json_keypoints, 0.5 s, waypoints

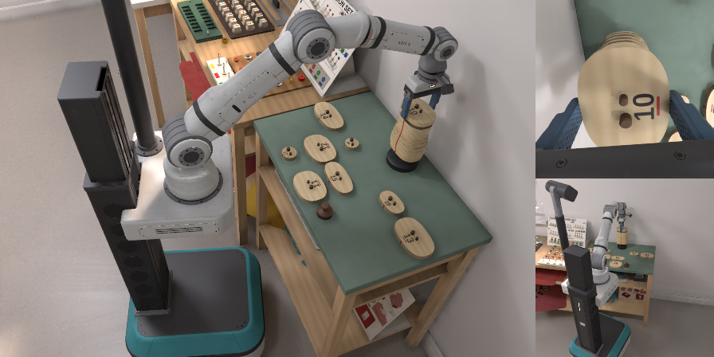R 722 144 218, 0 0 -100, -96 -29 0, 84. Base. Camera 183 -897 1156, 6 65 -76, 100 -8 1
{"arm": {"points": [721.8, 144.0, 337.6, 771.4, 159.2, 217.5, 671.9, 129.0, 217.6]}, "base": [0.0, 0.0, 0.000]}

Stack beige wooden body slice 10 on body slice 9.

{"arm": {"points": [721.9, 143.1, 323.6, 766.4, 156.9, 203.6, 677.4, 129.6, 203.6]}}
